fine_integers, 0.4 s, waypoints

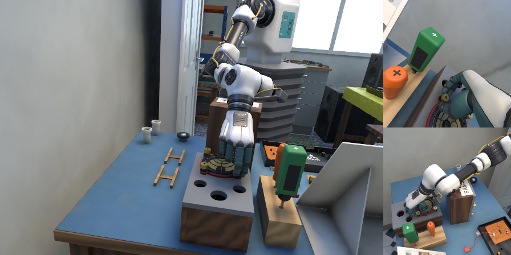R 487 -628 137, 0 0 -100, 75 -66 0, 19, tips 16 30 125, 24 64 126, 7 64 125, -10 40 66, -22 39 59. Base. Camera 878 -1057 456, -76 54 -36, 55 83 7
48659,-62761,13710,28605,12950,-13,1915,1611,2995,12456,2354,6410,12558,663,6411,12515,-963,4001,6567,-2158,3914,5945,0,0,0

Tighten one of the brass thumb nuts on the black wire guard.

48645,-62783,13630,28607,12953,-5,783,1511,3498,12456,2354,5810,12558,663,5911,12515,-975,4022,6486,-2122,3922,5933,-6,-4,0
